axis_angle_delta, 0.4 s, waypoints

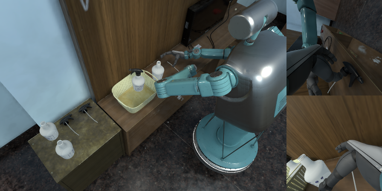R 650 10 88, 7 95 -32, 100 -9 -4, 96, tips 15 -19 119, 21 113 120, 4 113 121. L 493 -37 58, 50 -3 -87, -2 100 -5, 42, tips 15 -19 124, 21 -75 125, 4 -76 125. Base. Camera -46 901 1225, 42 -39 -82, -67 -74 1

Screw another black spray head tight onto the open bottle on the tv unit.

right position: 0.0 0.0 0.0; thumb: 0.0 0.0 0.0; index: 0.0 0.0 0.0; middle: 0.0 0.0 0.0
left position: 2.5 -0.2 -4.2; rotation: -0.22 -0.93 -0.29 0.1; gripper: 4.1; thumb: 0.0 -0.1 0.0; index: 0.0 0.0 0.0; middle: 0.0 0.1 0.0
base: 0.0 0.0 0.0
